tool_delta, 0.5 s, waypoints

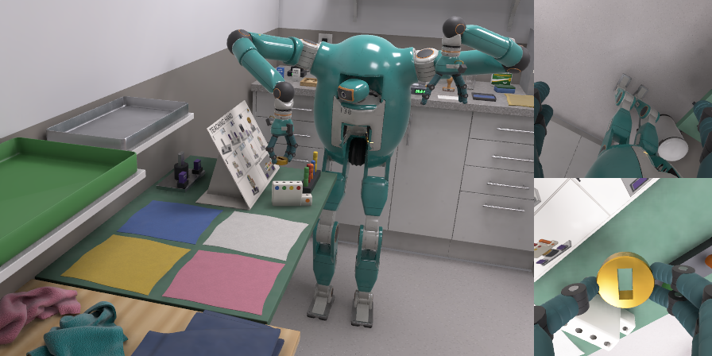R 69 651 1877, -1 100 -1, 75 1 66, 43, tips 0 -29 145, 12 32 146, -12 30 146. L 607 422 1869, 0 100 0, -96 0 -27, 126, tips 0 75 145, 12 -74 147, -12 -74 147. Base. Camera 776, 1 36 93, 100 -3 0

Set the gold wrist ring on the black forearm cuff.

R561454352500501524485t500529489i500475493m500476493 L500500501 B500500500
